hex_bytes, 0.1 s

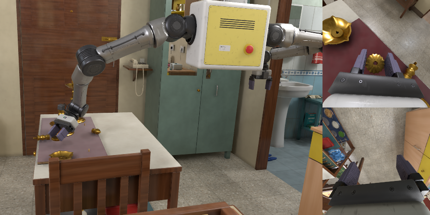R 575 271 1754, 0 100 0, 97 0 25, 94. L -452 491 1370, -42 61 -67, -85 0 53, 46. Base. Camera 560, 1 23 97, 100 -6 0

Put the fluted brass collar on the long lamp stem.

8008008008008008000008268087E78008008009D7800800800
